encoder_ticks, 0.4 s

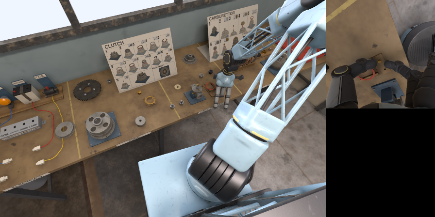R joints 57 41 26 118 -37 28 -161, 523 -332 19, 1 0 -100, -93 38 -1, 18, tips 0 -22 158, 30 125 157, 0 19 160, -30 125 157. Torso joints 497. Camera 7 183 834, 51 -15 -85, -28 -96 0
2692,2520,2338,3391,1628,2366,213,18,0,-22,158,30,125,157,0,19,160,-30,125,157,497

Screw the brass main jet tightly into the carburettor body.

2691,2525,2337,3392,1617,2361,222,14,0,-19,158,30,124,157,0,17,160,-30,125,157,497
